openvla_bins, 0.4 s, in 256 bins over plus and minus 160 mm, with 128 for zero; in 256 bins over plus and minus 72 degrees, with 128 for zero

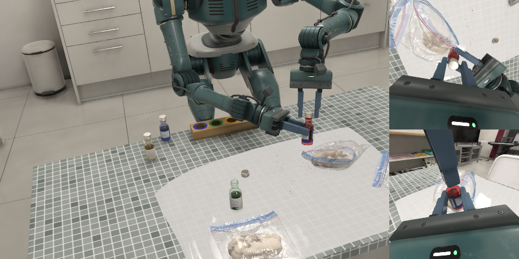R 320 1 1263, 86 30 -41, -48 23 -84, 30. L 321 -47 1248, 1 97 25, -98 -5 20, 33. Base. Camera 745, -11 -87 -48

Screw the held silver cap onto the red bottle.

128 128 128 128 128 128 1 128 128 128 127 55 109 76 128 128 128
